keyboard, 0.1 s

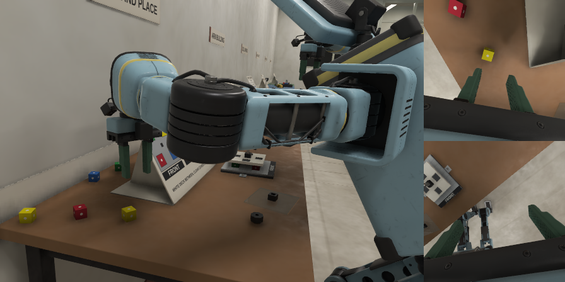R 378 21 1191, 0 100 0, 65 0 76, 110. L -158 235 640, 3 100 -4, 70 0 71, 43. Base. Camera 352, 1 24 97, 100 -5 0

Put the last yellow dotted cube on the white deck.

L> a3 f18 s3 i1 e1 j1
